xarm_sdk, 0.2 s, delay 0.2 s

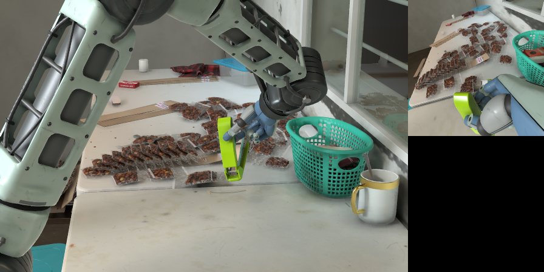R 665 306 159, -76 13 -63, 40 86 -31, 9, tips 12 29 104, 19 51 105, 5 49 106, -9 36 47, -18 35 43. Camera 475 -950 562, 11 95 -30, 99 -11 0
arm.set_servo_cartesian([665.4, 305.7, 159.3, -154.0, -45.4, 136.0])
arm.set_gripper_position(93)
arm.move_thumb(12.2, 28.7, 103.5)
arm.move_index(19.2, 51.2, 105.4)
arm.move_middle(4.6, 49.0, 105.8)
arm.move_ring(-8.6, 35.9, 47.0)
arm.move_little(-18.1, 34.7, 42.7)

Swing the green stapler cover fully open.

arm.set_servo_cartesian([659.0, 287.3, 158.9, -144.0, -52.5, 122.9])
arm.set_gripper_position(0)
arm.move_thumb(19.5, 65.1, 81.3)
arm.move_index(15.9, 26.9, 92.4)
arm.move_middle(4.0, 26.9, 91.9)
arm.move_ring(-9.0, 35.4, 46.7)
arm.move_little(-17.7, 34.7, 42.6)
